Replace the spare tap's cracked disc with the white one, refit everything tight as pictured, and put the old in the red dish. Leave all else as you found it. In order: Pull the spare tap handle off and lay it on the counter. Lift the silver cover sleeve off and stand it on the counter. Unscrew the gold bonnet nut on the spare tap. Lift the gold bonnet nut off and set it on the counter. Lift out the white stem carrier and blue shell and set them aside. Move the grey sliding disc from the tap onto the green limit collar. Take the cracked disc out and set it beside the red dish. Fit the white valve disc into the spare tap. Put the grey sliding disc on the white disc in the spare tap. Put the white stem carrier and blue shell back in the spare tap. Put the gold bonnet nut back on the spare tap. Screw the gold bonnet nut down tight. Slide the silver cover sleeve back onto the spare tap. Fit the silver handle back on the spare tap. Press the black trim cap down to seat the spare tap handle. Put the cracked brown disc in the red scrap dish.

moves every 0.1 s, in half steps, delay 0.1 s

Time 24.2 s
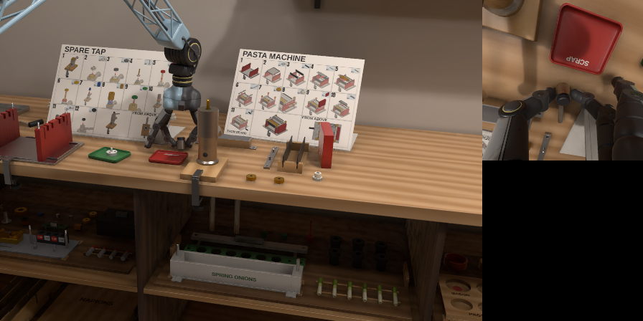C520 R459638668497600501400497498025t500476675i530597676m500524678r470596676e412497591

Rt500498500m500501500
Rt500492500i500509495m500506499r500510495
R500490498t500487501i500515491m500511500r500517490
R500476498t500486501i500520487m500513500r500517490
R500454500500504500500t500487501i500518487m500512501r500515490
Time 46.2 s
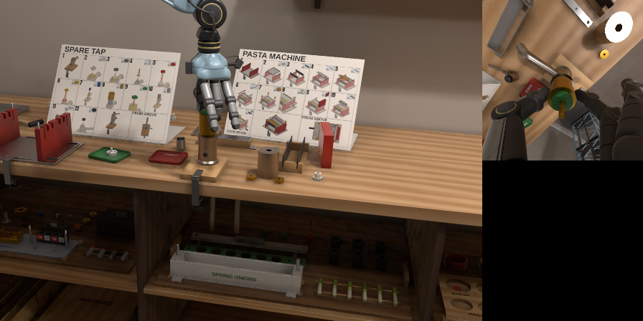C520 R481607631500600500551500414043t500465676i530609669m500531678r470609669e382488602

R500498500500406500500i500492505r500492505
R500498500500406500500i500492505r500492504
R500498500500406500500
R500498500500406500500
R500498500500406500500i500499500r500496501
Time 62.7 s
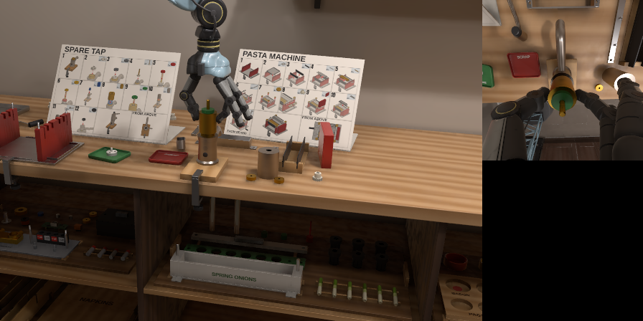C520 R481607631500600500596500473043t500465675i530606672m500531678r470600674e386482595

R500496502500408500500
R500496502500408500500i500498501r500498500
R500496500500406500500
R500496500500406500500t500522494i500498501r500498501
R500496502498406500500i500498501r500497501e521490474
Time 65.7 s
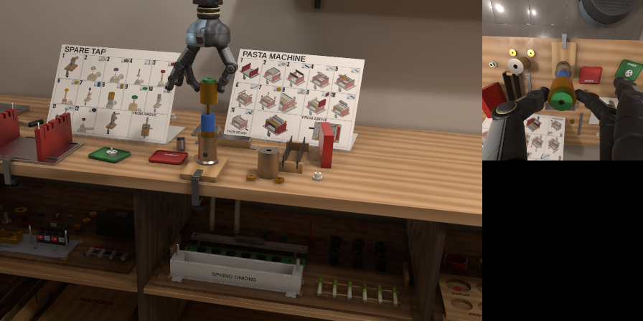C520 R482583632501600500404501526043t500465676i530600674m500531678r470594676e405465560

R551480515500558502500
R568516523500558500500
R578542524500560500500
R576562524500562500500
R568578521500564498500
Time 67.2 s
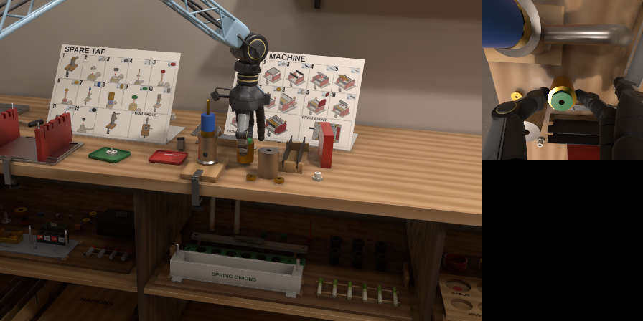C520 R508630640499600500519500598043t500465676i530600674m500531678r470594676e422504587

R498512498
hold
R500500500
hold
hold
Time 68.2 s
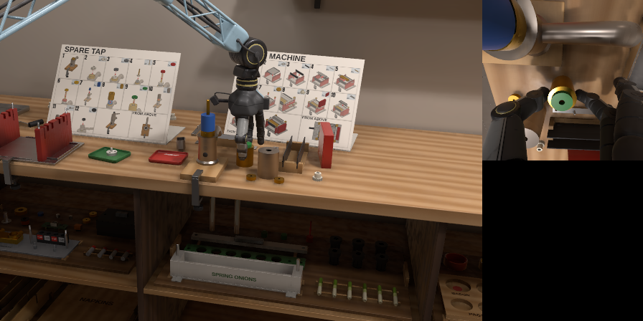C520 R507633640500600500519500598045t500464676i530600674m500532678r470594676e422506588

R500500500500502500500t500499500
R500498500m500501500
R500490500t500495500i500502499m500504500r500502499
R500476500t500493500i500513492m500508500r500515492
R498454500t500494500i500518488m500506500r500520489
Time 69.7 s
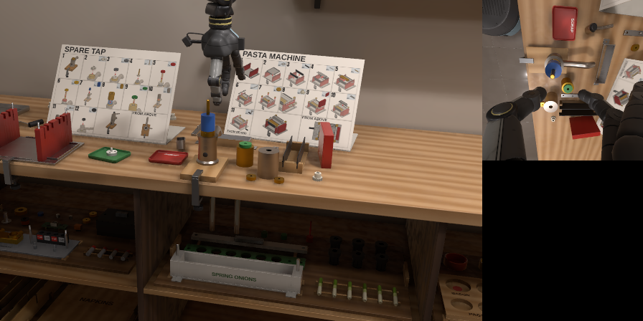C520 R488589634502600507520493598060t500457676i530624657m500540678r470625657e401471573

R465460488502500500500
R477490492
R484514494502500502500
R492530499
R498526500500500500500
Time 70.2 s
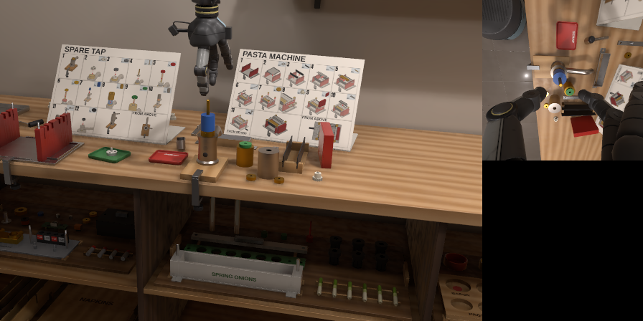C520 R481585631502600509520491597060t500457676i530624657m500540678r470624657e394463568

R500514500
hold
R500500498
hold
hold
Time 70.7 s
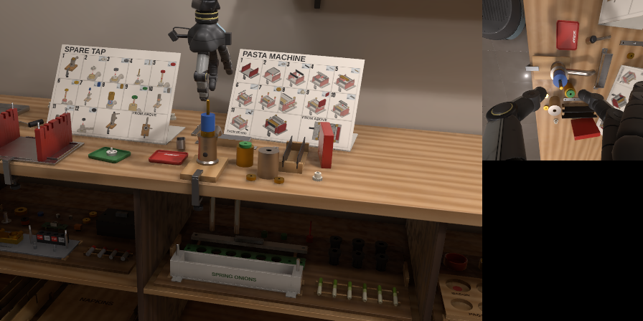C520 R481587631502600508520491598060t500457676i530624657m500540678r470624657e394464569

hold
Rt500503500m500496500
R500502500t500505500m500495500
R500506500m500495500
R500510500t500505500m500495500
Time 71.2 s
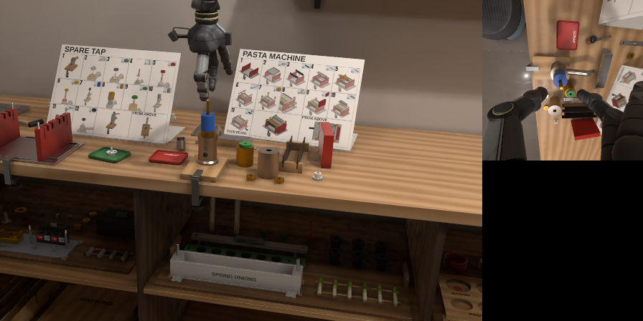C520 R481588631502600508520491598053t500460676i530624657m500537678r470624657e394464569

R500512500t500505500m500495500
R500514500t500505500m500495500
R500516500t500505500m500495500
R500516500t500505500m500495500
R500516498t500505500m500495500
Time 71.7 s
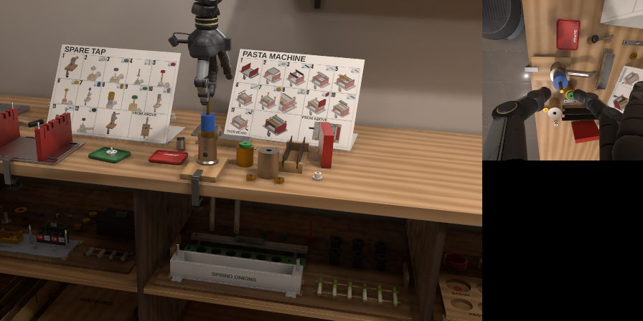C520 R481591631502600508520491598040t500467676i530624657m500530678r470624657e395465570

R500516498t500505500m500495500
R500516500t500505500m500495500
R500514500t500505500m500495500
R500510500t500505500m500495500
R500508498t500505500m500495500
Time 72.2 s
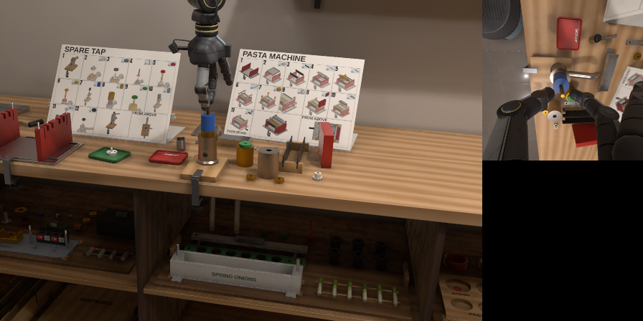C520 R481596631502600508520491598026t500474676i530624657m500522678r470624657e397467571

R498506500t500505500m500495500
R498506500t500505500m500495500
Rt500505500m500495500
Rt500505500m500495500
Rt500505500m500495500
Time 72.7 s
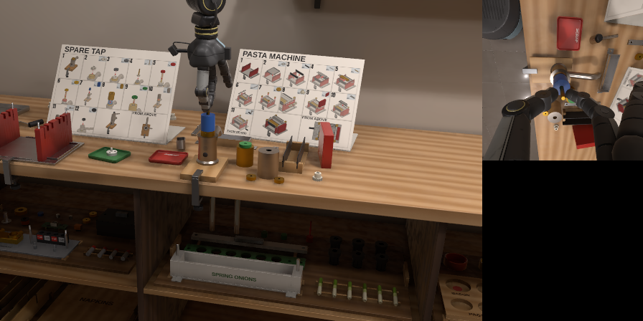C520 R481597631502600508520491598011t500481676i530624657m500515678r470624657e397467571

Rt500505500m500495500
Rt500502500m500499500
Rt500503499i500499500m500493497r500499501
Rt500507497i500496504m500486494r500493505
Rt500510495i500493506m500481491r500493506
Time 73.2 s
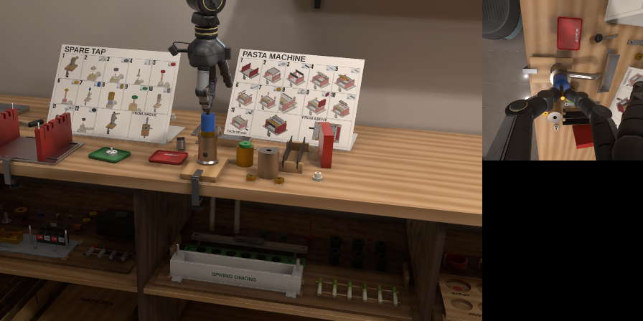C520 R481597631502600508520491598005t500484676i530623658m500512678r470624658e397467571

Rt500510495i500492506m500483492r500492506
R500498500t500511495i500492506m500482492r500492506
R500488500i500492506r500492506
R500474500i500492505r500492505
R500454500i500492505r500492505
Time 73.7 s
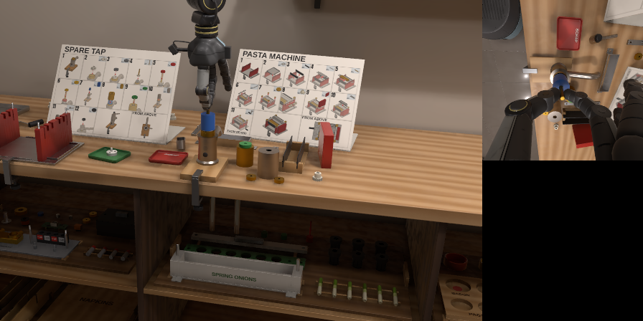C520 R481596631502600508520491598003t500484675i530612667m500511678r470612667e397467571

R500444504i500492505r500492505
R496454520i500492505r500492505
R490476537i500492504r500492504
R486506559
R482530575r500496502
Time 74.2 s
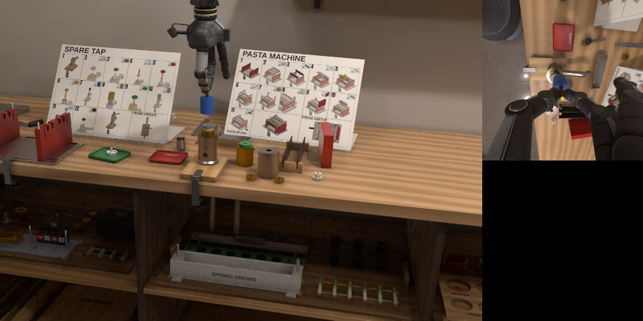C520 R480586636502600509520491597003t500484675i530599675m500511678r470599674e394465570

R481552585i500496501r500496502
R481564587
R482576575
R486586561
R490594541e513552546
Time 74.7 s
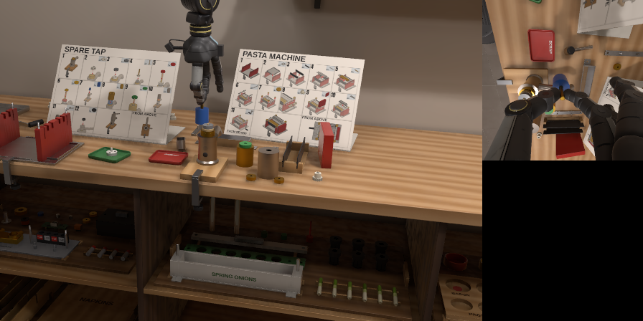C520 R475602657501600508521492598003t500484675i530594676m500511678r470595676e397476583

R496594524e514548538
R499578510e514536524
R500558502e513524513
R500542500e509516507
R498534500e507514507
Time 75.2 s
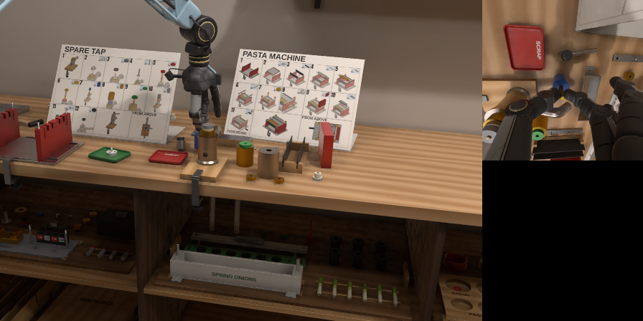C520 R474622662502600508521492598003t500484675i530594676m500511678r470595677e400488592

R498528500e505512507
R500520500e504510504
R500512500e502506502
R500504498502500500500
hold
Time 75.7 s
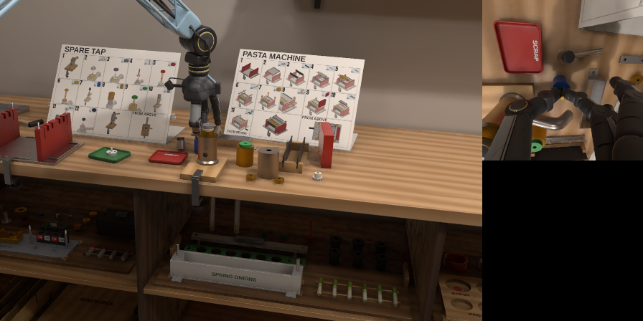C520 R474628662502600508520491597003t500484675i530594676m500511678r470595677e402492594

hold
hold
R500500500500498500500t500508497m500487495
R500498500t500503499m500495498
Rt500499500m500500499
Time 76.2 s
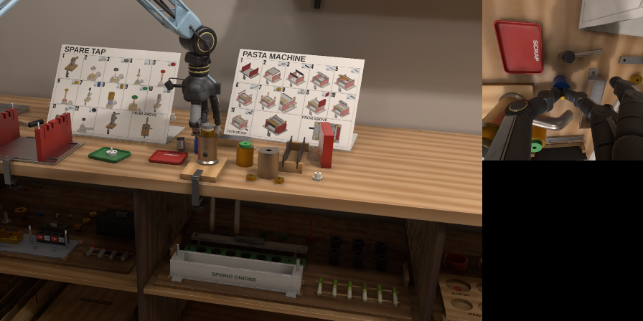C520 R474628662502600509520491598004t500484675i530594676m500511678r470595677e402491594

R500500500500502500500m500501500
R500500500t500499500
Rt500499500m500501500
Rt500497500i500502499m500503500r500502499
R498498500t500492500i500511495m500509500r500511494
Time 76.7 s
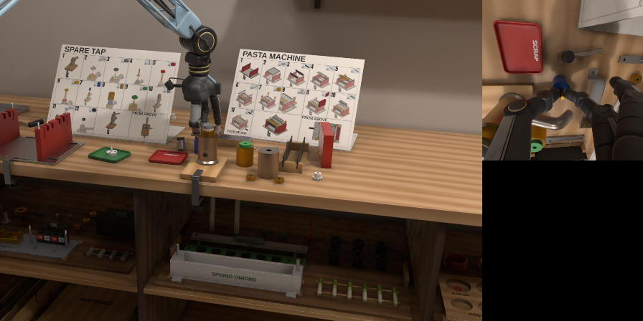C520 R474628662502600509520491597008t500482676i530594676m500514678r470595677e402491594

R500490500t500490500i500520489m500511500r500517491
R500476500t500488500m500512500r500517490
R500454498t500491500i500515490m500509500r500516489
R501436494498500500500i500512491r500513490
R504432478t500498500i500510493r500510492
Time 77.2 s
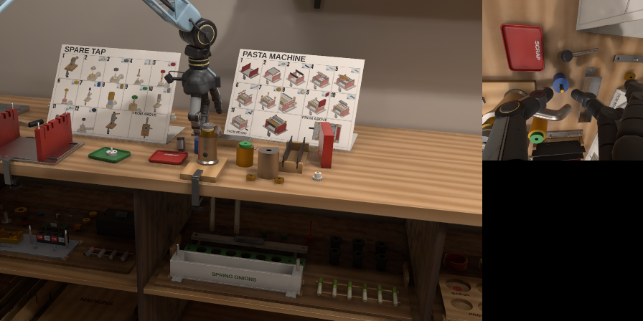C520 R474623662502600509520491597033t500470676i530614665m500527678r470613666e401489592

R508438459496500502500i500506495r500506495
R517446433r500503497
R521452418r500502498
R521458412496500502500i500501499
R519462415
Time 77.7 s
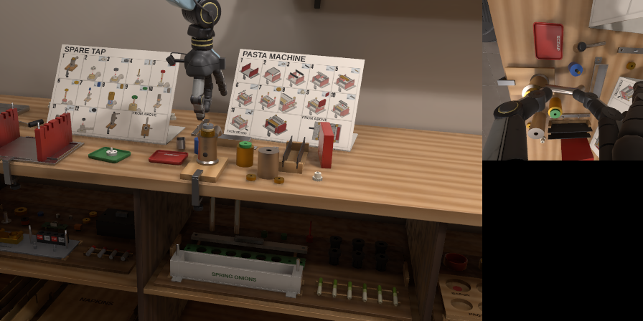C520 R477607649502600508520492598038t500468676i530624658m500529678r470624657e399477582

R515480431496500502500
R512498445e499488486
R507524469496500502500e506506505
R503544486
R503544494
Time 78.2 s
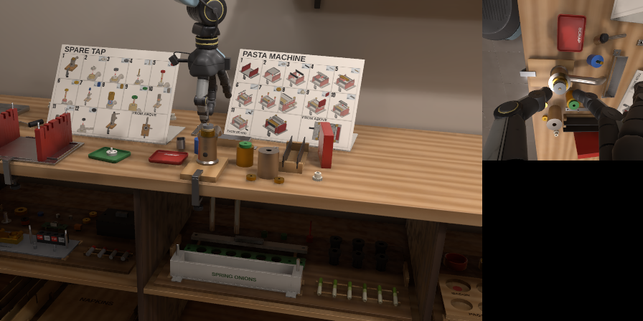C520 R480606632500600505520495598038t500468676i530624657m500529678r470624657e399472576

R502530498
R498514500
hold
hold
hold
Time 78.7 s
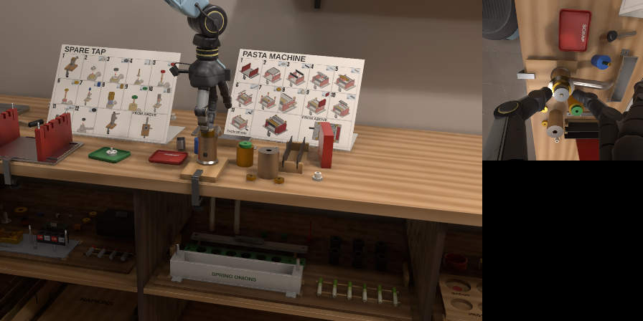C520 R481611632500600504520496598038t500468676i530624657m500529678r470624657e402475578

hold
R502500500500498500500t500502500m500498500
R504500498t500505500m500494500
hold
R502500500500502500500t500505500m500494500
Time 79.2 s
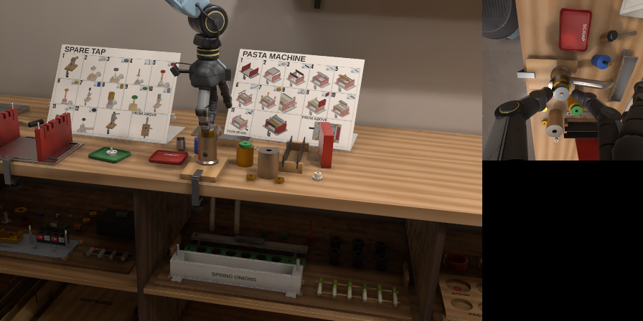C520 R481611631500600504520496598032t500471676i530624657m500526678r470624657e402475577

Rt500505500m500494500
Rt500501500m500499500
Rt500503499i500498502m500495498r500498502
Rt500504498i500493506m500492497r500494505
Ri500493506r500493506
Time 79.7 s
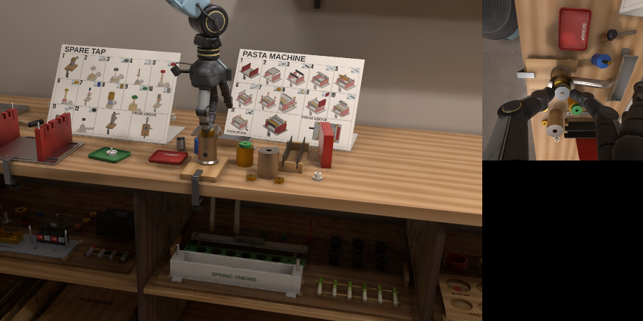C520 R481611631500600504520496598026t500473676i530624658m500523678r470624658e402475578

R500498500t500506498i500492506m500492497r500492506
R500488500i500492506r500492506
R500476500i500492506r500492506
R502460500i500492505m500492498r500492505
R508452501i500492505r500492505
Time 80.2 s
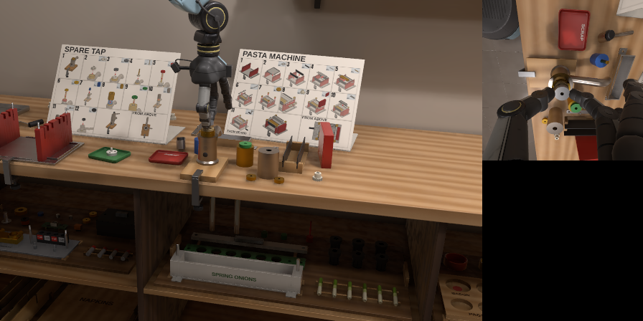C520 R481609632501600504520496598025t500474676i530613666m500522678r470613666e401474577

R523466506i500493504r500492505
R541488512t500505499i500493504r500493504
R562514520
R576534524
R582544527
